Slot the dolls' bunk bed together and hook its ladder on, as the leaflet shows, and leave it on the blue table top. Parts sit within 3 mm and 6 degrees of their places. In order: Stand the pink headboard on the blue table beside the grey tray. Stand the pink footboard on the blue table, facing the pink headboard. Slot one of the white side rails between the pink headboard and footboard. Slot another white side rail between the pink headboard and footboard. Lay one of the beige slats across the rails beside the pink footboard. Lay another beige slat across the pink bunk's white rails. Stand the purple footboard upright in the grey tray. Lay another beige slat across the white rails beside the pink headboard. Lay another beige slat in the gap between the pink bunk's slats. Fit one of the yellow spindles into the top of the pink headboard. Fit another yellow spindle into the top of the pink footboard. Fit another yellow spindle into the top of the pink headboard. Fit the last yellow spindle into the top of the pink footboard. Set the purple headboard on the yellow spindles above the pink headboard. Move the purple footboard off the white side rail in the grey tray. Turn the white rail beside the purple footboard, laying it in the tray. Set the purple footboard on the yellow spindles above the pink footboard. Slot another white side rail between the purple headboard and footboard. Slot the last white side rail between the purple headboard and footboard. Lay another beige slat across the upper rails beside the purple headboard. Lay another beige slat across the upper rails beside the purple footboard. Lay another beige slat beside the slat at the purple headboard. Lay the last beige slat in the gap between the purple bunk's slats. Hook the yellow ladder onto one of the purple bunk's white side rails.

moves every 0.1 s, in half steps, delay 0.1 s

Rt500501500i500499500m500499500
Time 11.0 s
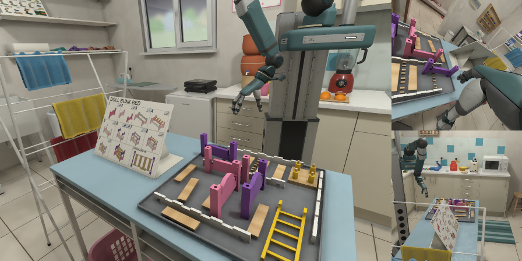C522 R556565466500600499401500483096t515488623i521606624m504606625e543434467

R486496496t500512501i500488501m500488500
R463490491t500511501i500486501
R445486487500498500500t500514501i500487500m500488500
R439484485t500513500i500488500m500488500
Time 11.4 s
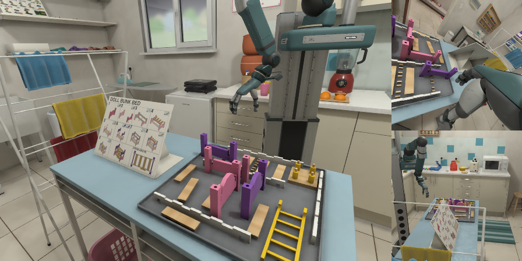C522 R551564464500600499401500483081t515499624i521593625m504596625e544431467

R436482486t500512500i500488500m500488500
R436482486t500512500i500488500m500488500
R435482485t500510500i500495500m500489500
R435482483500498500500t500503500i500495500m500495500
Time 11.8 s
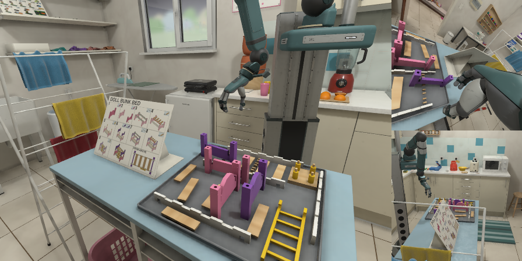C522 R535560461500600499402500482049t515515625i521578625m504579625e549420467

R438478476498498499500t500502500m500496500
R441472464497500497500t500502500
R459462448493502491500t501513498i500492499m500495499
R484454430489504485500t500505499i500496499m500498499
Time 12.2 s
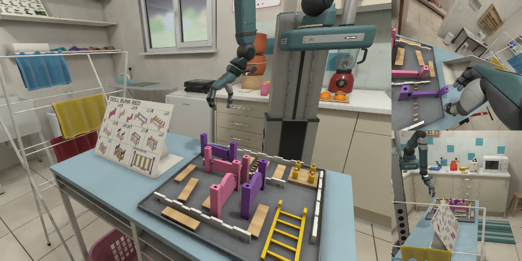C522 R524555455503600498402502482043t515517624i521575625m504576625e552415466

R503450416488504482500t500499500i500502500m500501500
R515448409489506480500
R519448408489506480500
R520448406492508479500
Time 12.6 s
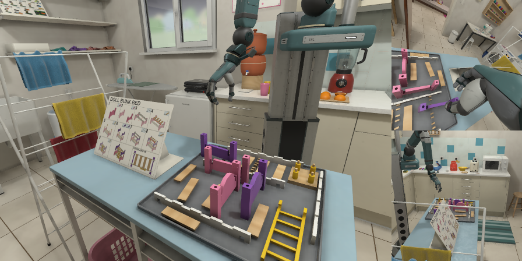C522 R525544436516598489402515485040t515520624i521575625m504575625e562404459

R521448405492508477500t500499500
R521448405494510478500
R521448405495510481500
R519448404498510480500
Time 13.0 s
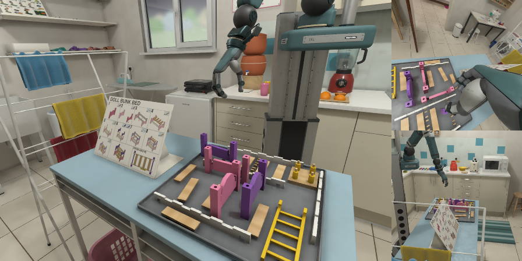C522 R530532416531593482405530491042t515519624i521575625m504576625e573397453

R521448405500512480500
R521448405502512481500
R521448405503514482500
R523448405503514482500
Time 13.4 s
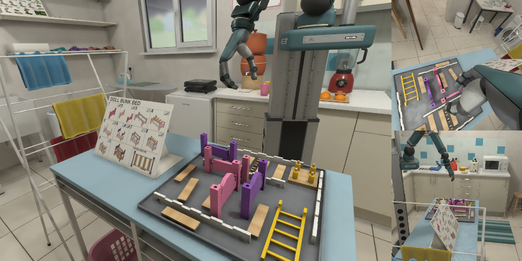C522 R534520396543588479410543499042t515518624i521575625m504576625e580394447

R523448405505514483500
R521448405506516485500
R520450406508518486500
R522450407510518487500
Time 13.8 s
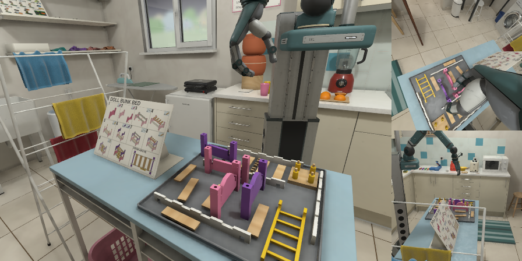C522 R539509375551583477417554512042t515518624i521575625m504576625e584395440

R521450411509516489500
R520454417511516489500
R518462432510514491500
R512472451506510496500
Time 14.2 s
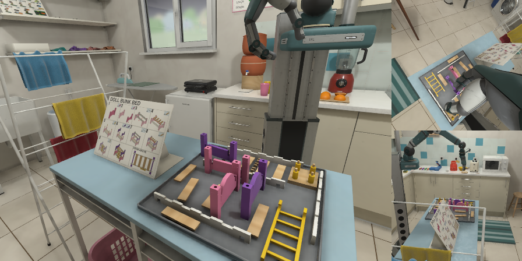C522 R543498356555580477424560527042t515518624i521575625m504576625e585402431

R505484472503506499500
R502494490
hold
R500500500500500500500
hold
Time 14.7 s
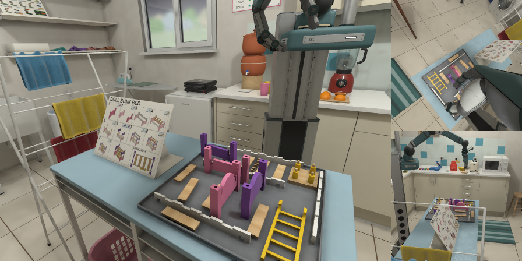C522 R545495351556580477426560531042t515518624i521575625m504576625e586405427

hold
B499500503
B498500510
B495500520
B492500530
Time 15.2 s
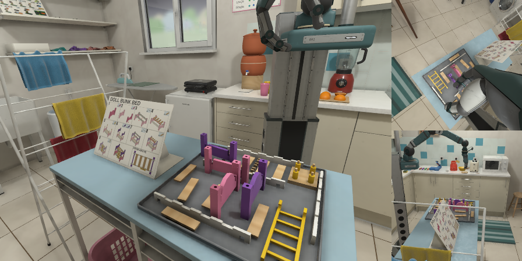C522 R548495350556580478426560530042t515518624i521575625m504576625e586406427

B490500539
R502498501 B488499547
B486499555
R503500499 B484499561
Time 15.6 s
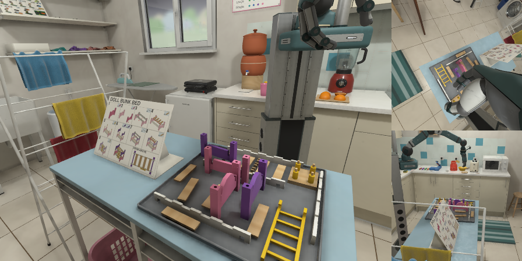C522 R568495346558580485423560520042t515518624i521575625m504576625e595406427

B483499567
B482499572
B481499576
B480498578
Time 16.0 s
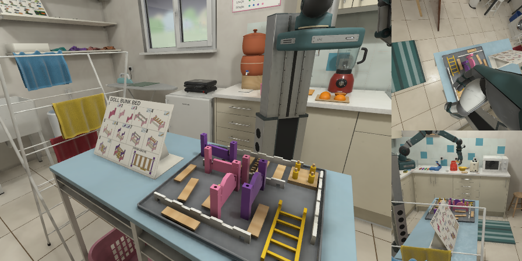C522 R602495344560580498420560503042t515518624i521575625m504576625e611406429

B479498579
R501498503 B479498578
B480498577
B481498575
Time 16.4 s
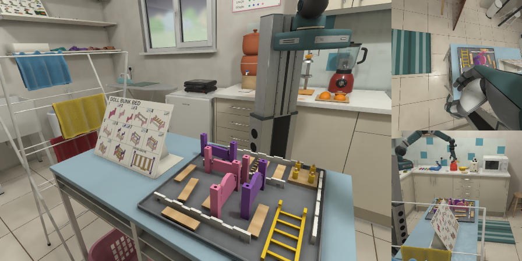C522 R645495354558580514422560481042t515518624i521575625m504576625e632405439

B482499570
B483499565
B485499561
R498500499 B486499554
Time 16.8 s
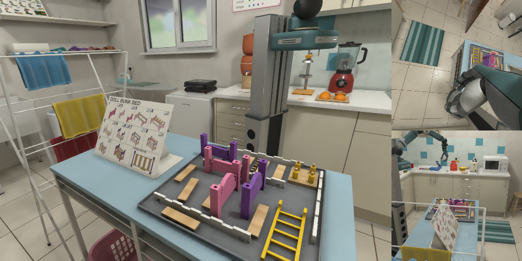C522 R671495366555580525427560468042t515518624i521575625m504576625e642405447

B488499546
B491499537
B493499528
R499502497 B495499519
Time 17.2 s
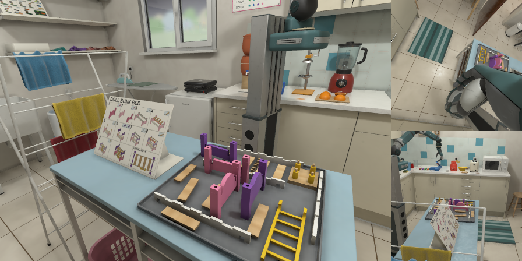C522 R689495379551580532432560458042t515518624i521575625m504576625e651405456

B498499509
R496500498
B499499499
B498499498
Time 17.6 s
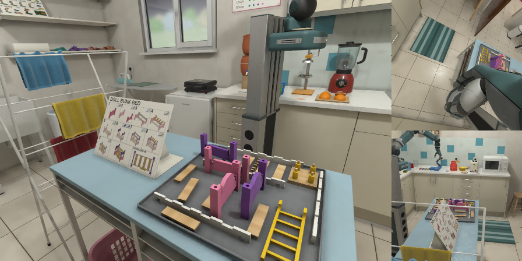C522 R691495380550580533433560457042t515518624i521575625m504576625e651405457

B497499497
B495499495
B494500494
B494500492
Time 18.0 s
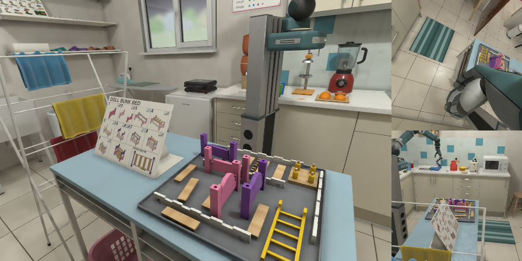C522 R689495381551580532433560457042t515518624i521575625m504576625e650405457

B493500492
B492500492
B491500492
B491500491
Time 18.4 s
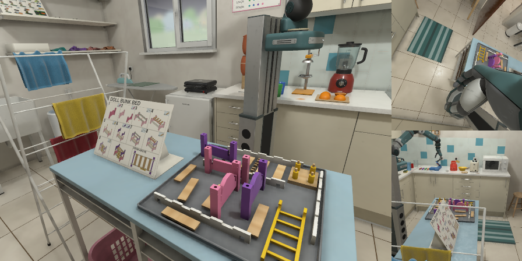C522 R683495382551580531432560459042t515518624i521575625m504576625e646405459

B490500490
B490500490
B490500490
B490500490
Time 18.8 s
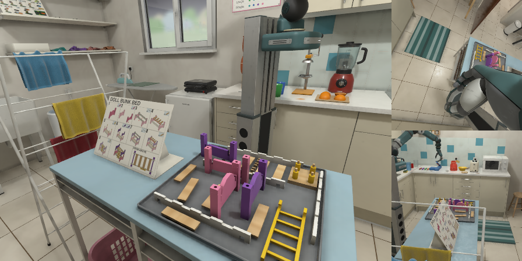C522 R675495383552580530430560461042t515518624i521575625m504576625e640405462

B489500490
B489500490
B489500490
B490500490
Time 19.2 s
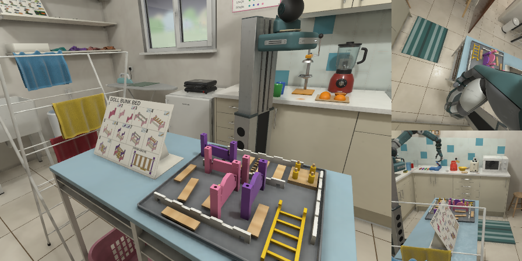C522 R668495385553580528429560463042t515518624i521575625m504576625e636405464

B491500491
B491500492
B491500493
B492500493
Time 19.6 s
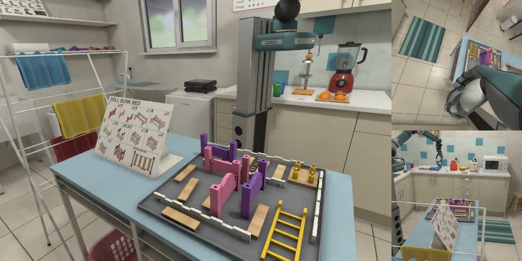C522 R661495387554580527428560465042t515518624i521575625m504576625e630405467

B493500493
B494500494
B495500496
B496500497
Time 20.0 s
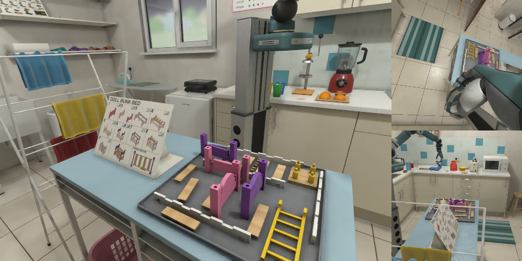C522 R656495388554580526428560466042t515518624i521575625m504576625e627405469

B497500498
B498500499
hold
hold
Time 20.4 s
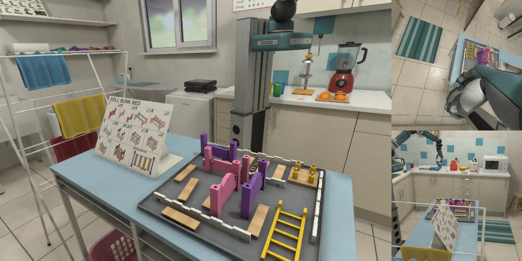C522 R654495388555580525427560467042t515518624i521575625m504576625e626405469

B499500500
hold
B499500499
B499500499
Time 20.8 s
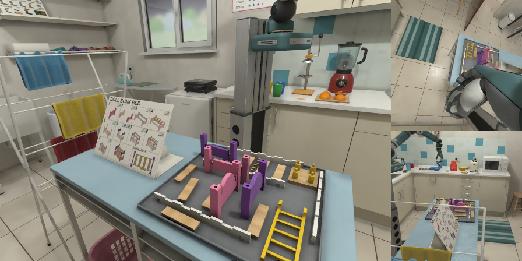C522 R654495389555580525427560467042t515518624i521575625m504576625e626405470

B498500498
B498500498
B497500497
B497500497
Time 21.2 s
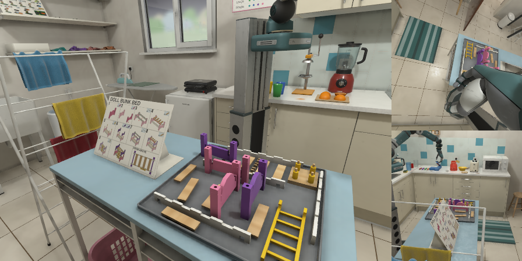C522 R653495389555580525427560467042t515518624i521575625m504576625e625405470

B497500497
B497500496
B496500496
B496500496
